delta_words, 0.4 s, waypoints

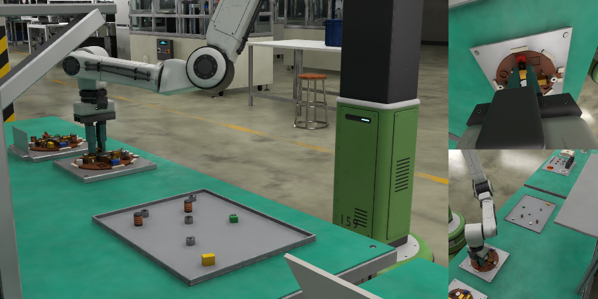R -339 364 1449, 0 100 0, 80 1 61, 16. Base. Camera 411, 0 25 97, 100 1 0

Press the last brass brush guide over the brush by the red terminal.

R down 9 close 16 B500500500
